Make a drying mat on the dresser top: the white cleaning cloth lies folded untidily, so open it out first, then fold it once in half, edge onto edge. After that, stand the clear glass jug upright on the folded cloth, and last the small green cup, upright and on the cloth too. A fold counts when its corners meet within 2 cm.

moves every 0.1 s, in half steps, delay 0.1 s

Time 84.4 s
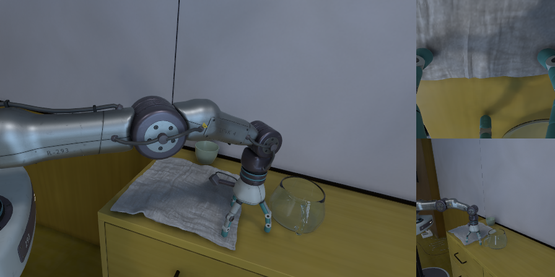C524 R537609365500600500572500569108t500439624i552530624m447530624e485543343

R473434529500478498500t500506499i491495499m509495499
R458448542500470498500t500505500i491495500m510495500
R450470550500466500500t500505500i490495500m510494500
R449482554500464500500t500506500i490494500m510494500
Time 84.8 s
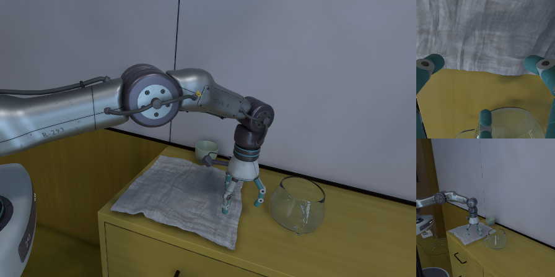C524 R529597374501600500556499583084t500449624i541524623m459524623e479528347

R449484556500464500500t500507500i490494500m510494500
R449484554500464500500t500508500i490494500m510494500
R450484552500464500500t500508500i490494500m510494500
R450486552500464500500t500508500i490494500m510494500
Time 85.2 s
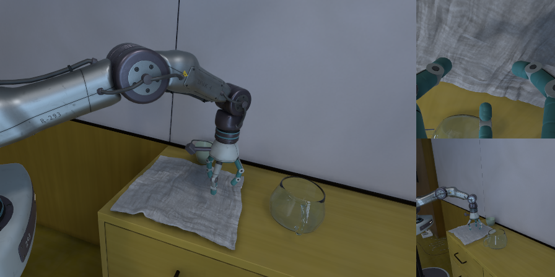C524 R520594385501600501534499594064t500456624i531518623m469518623e474523352

R449486554500464500500t500510500i495497500m505497500
R449490554500464498500t500512500i495497500m505497500
R450494552500466498500t500512500
R451498553500466498500t500513496i481489492m519489492
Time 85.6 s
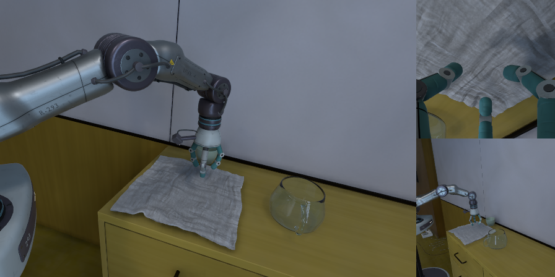C524 R509592397502600501508499600045t500468624i524514623m476514623e467520358

R451502555502464498500t500505500i499499500m501499500
R449504554502464498500t500501500
R449504554502464498500
R449504554500464498500
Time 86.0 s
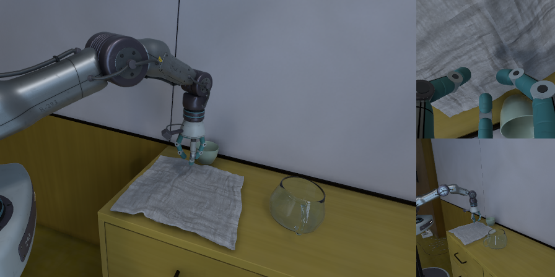C524 R497593411502600503477498597034t500475623i520512623m480512623e460521366

R449504554502464498500i502501500
R449504554502466498500
R452504551502468498500
R463502539502476498500
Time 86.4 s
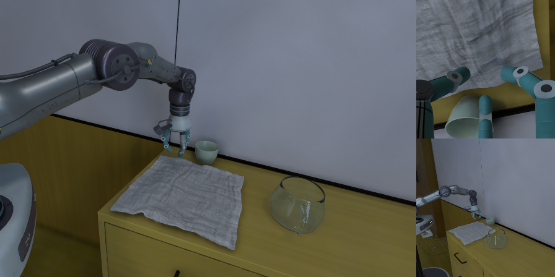C524 R486594423503600504453498588037t500475623i522513623m478513623e454526373

R474502525500484498500
R487500512500492500500
hold
hold
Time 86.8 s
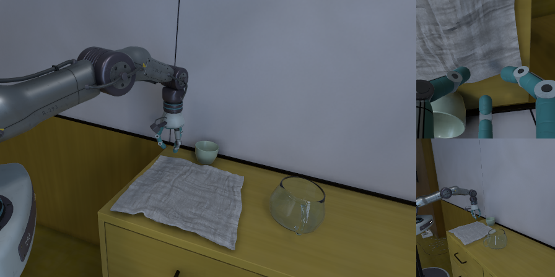C524 R483595427503600504446498584037t500475623i522513623m478513623e453529375

hold
R498500498502508500500
R496502499502516500500
R494504499500526502500
R492506500499532504500
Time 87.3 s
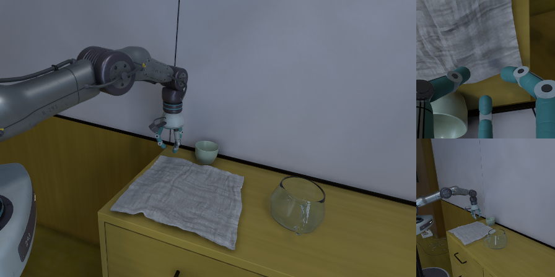C524 R483595427503600505451497587037t500475623i522513623m478513623e452528375

R492508500499536504500
R492506500500538502500
R492506500500538502500
R492506500500538502500
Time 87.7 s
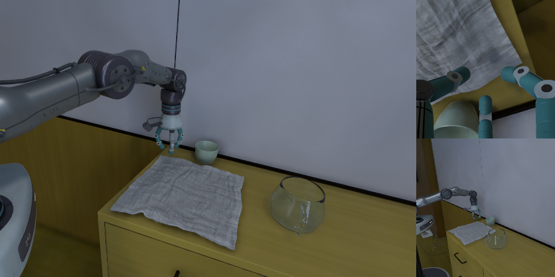C524 R481597428502600503476497597037t500475623i522513623m478513623e452531376

R491508502500538502500
R491508502500536502500
R492506500500536502500
R492506500500538502500
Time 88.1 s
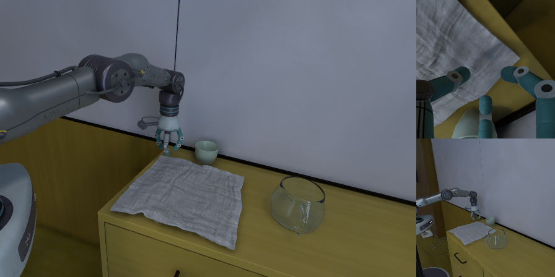C524 R479599429501600502508498600037t500475623i522513623m478513623e451533377

R492508500500538502500
R492508500500536502500
R492514500500534502500
R494522501500530502500
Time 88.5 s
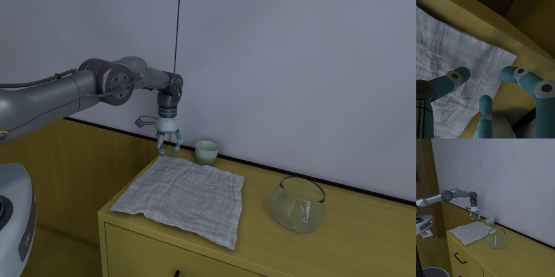C524 R478601429501600501532499595037t500475623i522513623m478513623e451535378

R496528499500518500500
R496532499500508500500
R498532500
R498528498
